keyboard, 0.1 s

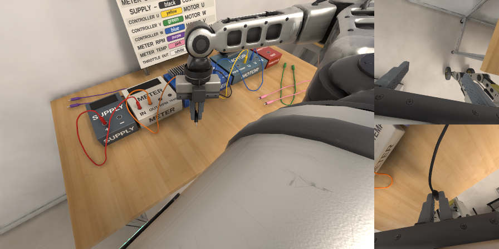R 28 365 297, 1 98 -19, 100 0 5, 11. L -487 262 -177, -11 98 16, 83 0 56, 110. Base. Head -43 54. Camera 478, 0 81 58, 100 0 0

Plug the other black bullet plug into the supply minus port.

R> a17 r5 i4 q2 x11
